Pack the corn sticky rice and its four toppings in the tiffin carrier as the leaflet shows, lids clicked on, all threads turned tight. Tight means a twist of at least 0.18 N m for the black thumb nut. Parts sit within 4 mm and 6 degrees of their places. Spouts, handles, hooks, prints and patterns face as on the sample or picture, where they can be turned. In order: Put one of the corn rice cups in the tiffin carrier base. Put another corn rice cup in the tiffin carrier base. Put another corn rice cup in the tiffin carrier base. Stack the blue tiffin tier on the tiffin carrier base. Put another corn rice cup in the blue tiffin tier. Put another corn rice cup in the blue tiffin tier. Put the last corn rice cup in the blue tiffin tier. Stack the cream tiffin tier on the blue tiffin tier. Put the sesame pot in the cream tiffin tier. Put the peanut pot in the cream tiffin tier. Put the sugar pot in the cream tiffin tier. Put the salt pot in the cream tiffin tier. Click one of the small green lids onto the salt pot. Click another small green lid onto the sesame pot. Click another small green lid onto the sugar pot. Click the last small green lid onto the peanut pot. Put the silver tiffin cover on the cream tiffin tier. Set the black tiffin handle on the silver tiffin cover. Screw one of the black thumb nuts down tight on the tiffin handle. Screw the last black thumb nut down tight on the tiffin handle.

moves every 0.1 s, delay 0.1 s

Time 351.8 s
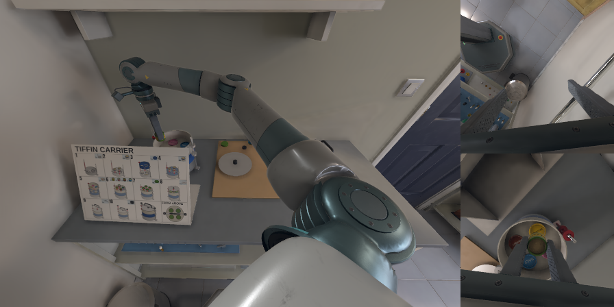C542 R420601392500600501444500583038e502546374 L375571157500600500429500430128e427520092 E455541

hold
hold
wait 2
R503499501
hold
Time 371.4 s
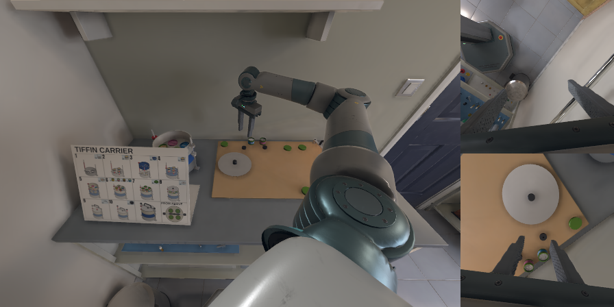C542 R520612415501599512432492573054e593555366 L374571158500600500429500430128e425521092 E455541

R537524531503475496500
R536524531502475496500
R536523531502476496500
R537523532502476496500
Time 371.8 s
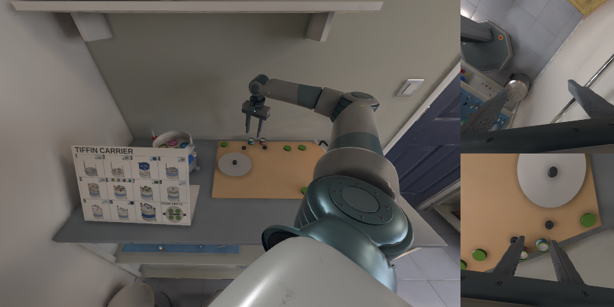C542 R532621426501599515414493550054e598556363 L374571158500600500429500430128e425521092 E455541

R536523531502476496500
R535522529502476495500
R531520527502478496500
R525515521502483496500
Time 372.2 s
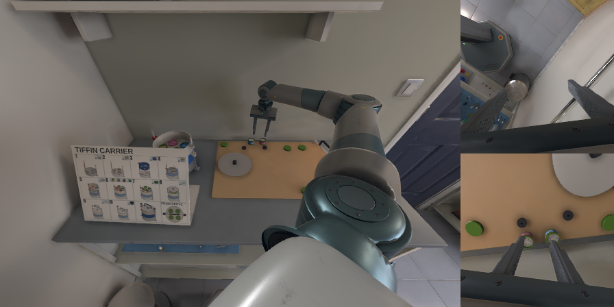C542 R544629436501599517403497525054e599557362 L374571158500600500429500430128e425521092 E455541

R517510514502489498500
R509505507502494498500
hold
hold
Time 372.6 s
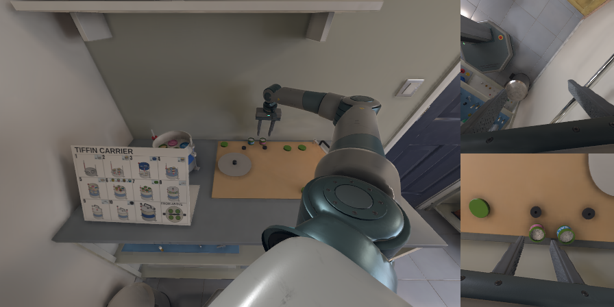C542 R550633442501598519400500509054e599558362 L374571158500600500429500430128e425521092 E455541

R501499499500500500500
hold
hold
R500498499
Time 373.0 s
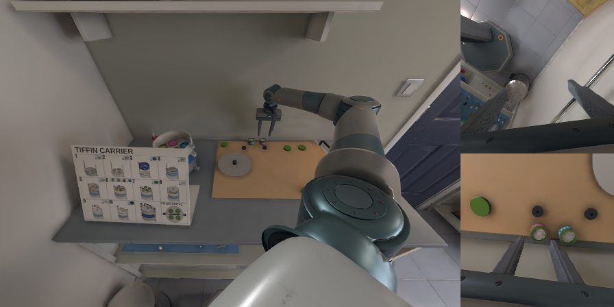C542 R551634443502598519400500508054e599558362 L374571158500600500429500430128e425521092 E455541

R500502499
R500508499
R500517499
R500526499
R501528499
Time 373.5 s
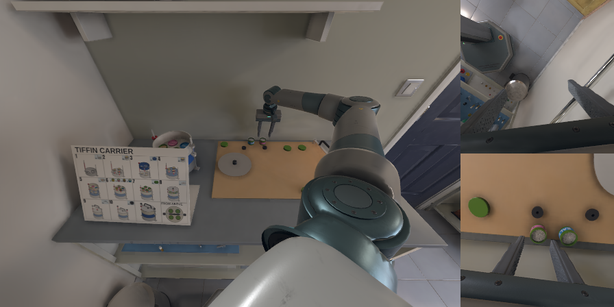C542 R551636443502598519400500508054e599559362 L374571158500600500429500430128e425521092 E455541

R501524499
R500516499
hold
hold
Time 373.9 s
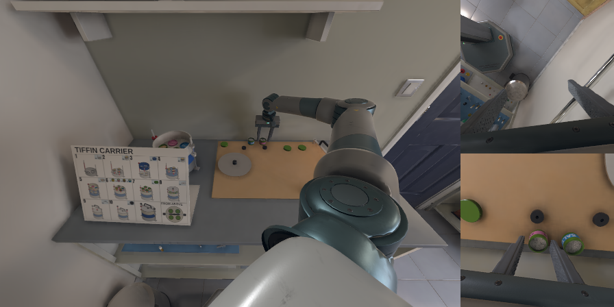C542 R551645443502598519400500508054e598561362 L374571158500600500429500430128e425521092 E455541

hold
R501499499500500500483
hold
hold
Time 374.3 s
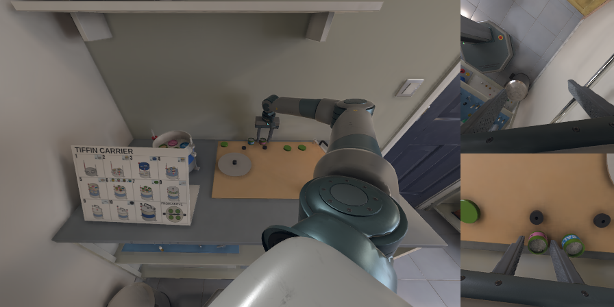C542 R551646443502598519400500508042e598561363 L374571158500600500429500430128e425521092 E455541

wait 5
R499499499
R499499498
hold
hold
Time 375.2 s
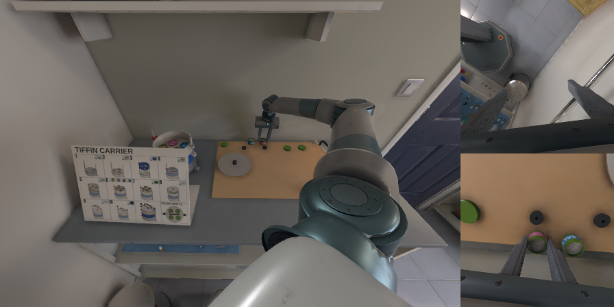C542 R550646443502598519400500508039e598561363 L374571158500600500429500430128e425521092 E455541

hold
R500492499
R499484499
R492469497
R482458494
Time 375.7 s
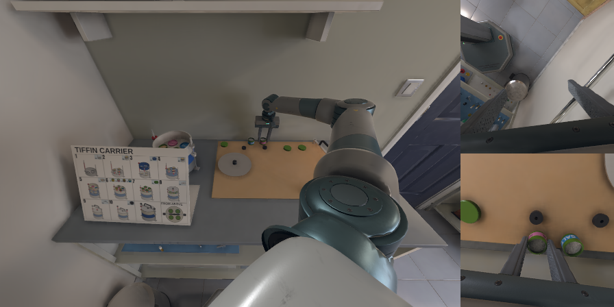C542 R550644442502598519400500508039e598561362 L374571158500600500429500430128e425521092 E455541

R466452490500499500500
R454453487500499500500e485491511
R445455485e479490515
R443456484500499500500
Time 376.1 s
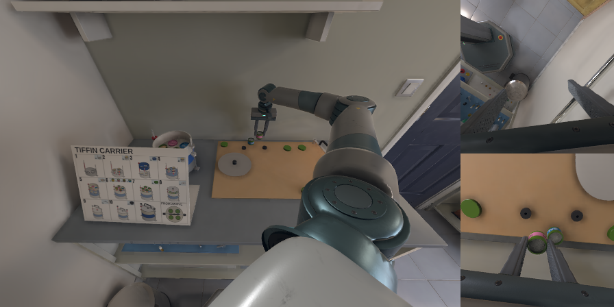C542 R541630440502598519400500508039e596558364 L374571158500600500429500430128e425521092 E455541

R442457483
R442457483500499500500
R441459483500499500500
R440460483
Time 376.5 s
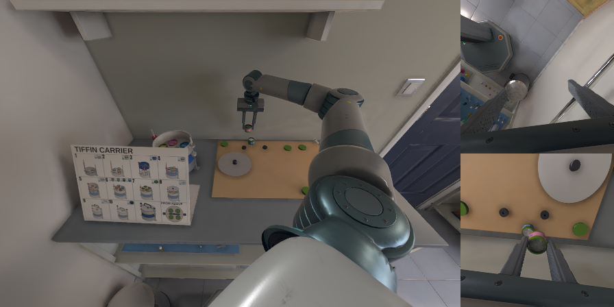C542 R522616435502598519400500507039e587555369 L374571158500600500429500430128e425521092 E455541

R438464482500499500500
R437467482500499500500
R435471481500498500500e450485515
R433475481
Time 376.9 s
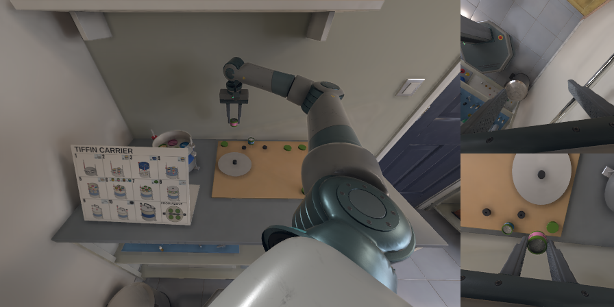C542 R502604430502598519400500506039e573551375 L374571158500600500429500430128e425521092 E455541

R432481480
R431485480500499501500
R431491480500499501500
R430495480500498501500
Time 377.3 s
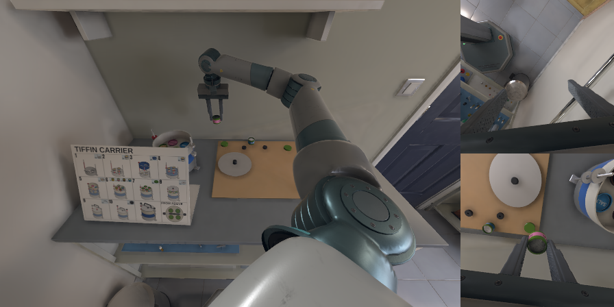C542 R479597424501598519400501504039e556547379 L375571158500600500429500430128e425521092 E455541

R430500480
R430504480
R430507480
R431509481501499500500
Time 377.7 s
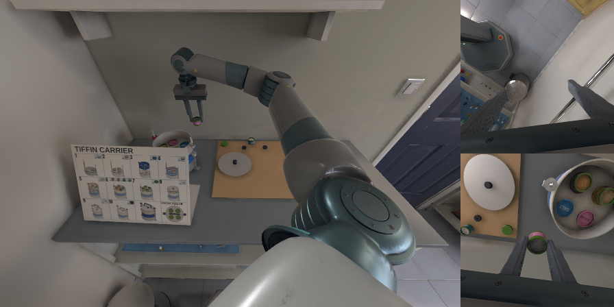C542 R456596417501598519400500503039e535546380 L375571157500600500429500430128e426521092 E455541

R435510481501498500500
R441509483
R454507487500499501500
R468504491
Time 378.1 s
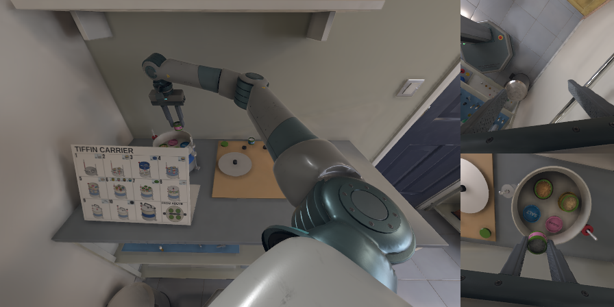C542 R434600411501598519400501501039e515546378 L375571157500600500429500430128e426521092 E455541

R484502495
R494500498
hold
hold
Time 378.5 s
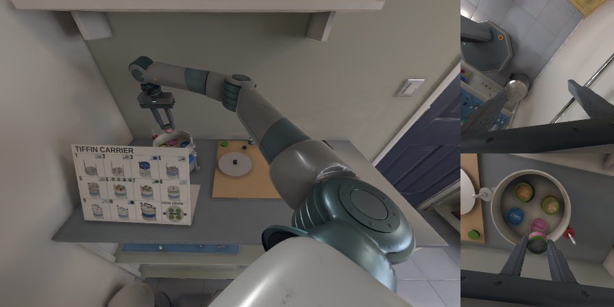C542 R425601409500598519400500501039e507547376 L375571157500600500429500430128e426521092 E455541

hold
hold
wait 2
R503499500
hold
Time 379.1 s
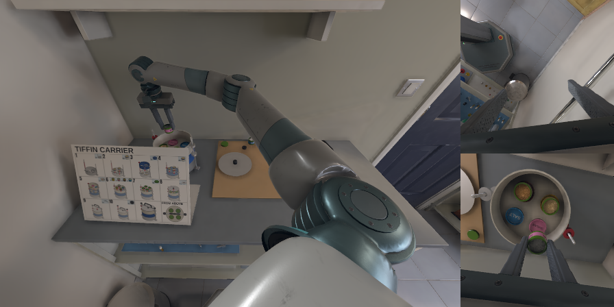C542 R425601409500598519400500501039e507547376 L375571157500600500429500430128e426521092 E455541

hold
hold
hold
R502505500
R502512501
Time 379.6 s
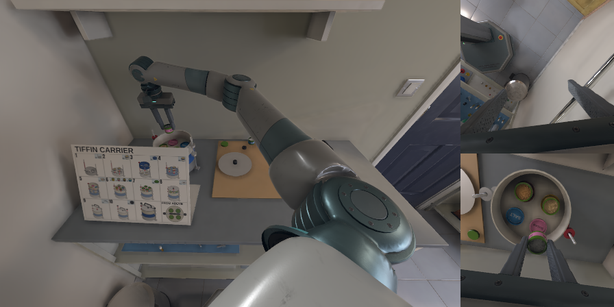C542 R425601409500598519400500501039e507547376 L375571157500600500429500430128e426521092 E455541

R502526501
R501536501
R501539500
R501534500
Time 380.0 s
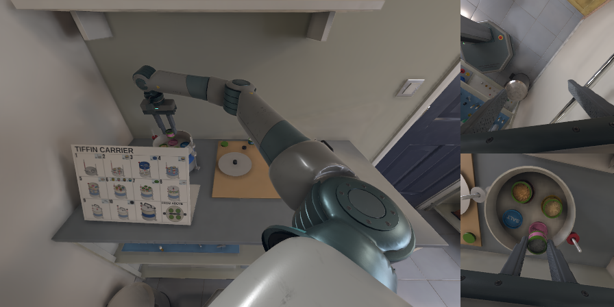C542 R425610409500598519400500501039e507551376 L375571157500600500429500430128e426521092 E455541

R502525500
R502517499
R502509499
R501504499500500500510
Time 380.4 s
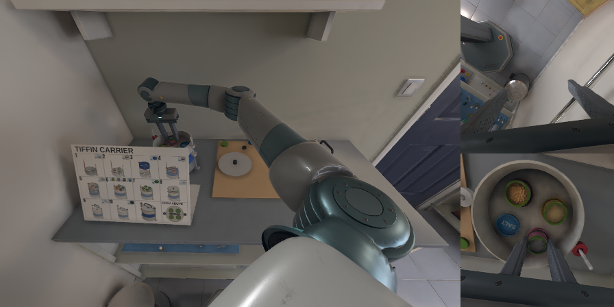C542 R425618409500598519400500501039e508556376 L375571157500600500429500430128e426521092 E455541

R501500500
R501500500
hold
hold
hold
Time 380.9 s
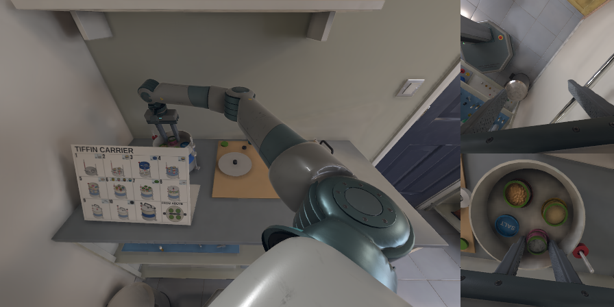C542 R425619409500598519400500501049e508556376 L375571157500600500429500430128e426521092 E455541

R502492500
R502484500
R502469500
R505459501
R518460505
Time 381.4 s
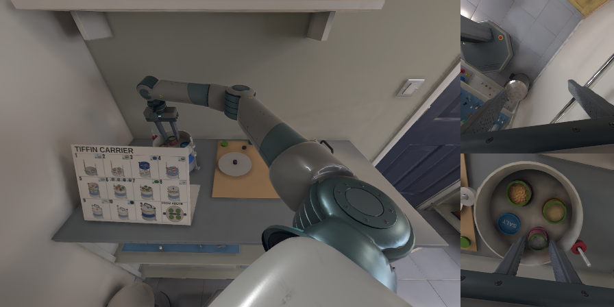C542 R425615409500598519400500501049e508554376 L375571157500600500429500430128e426521092 E455541

R535469510
R552483516
R563492520
R569497521
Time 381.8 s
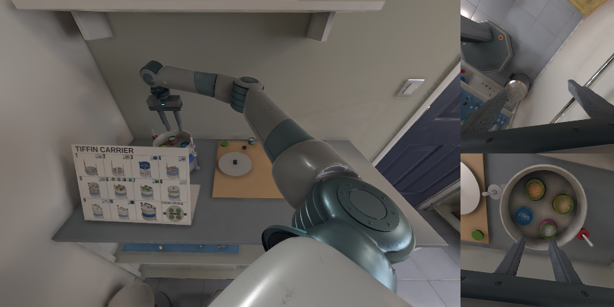C542 R432605411500598519400500501049e516549378 L375571157500600500429500430128e426521092 E455541

R570500521500501500505
R570502521
R570505521
R570509521
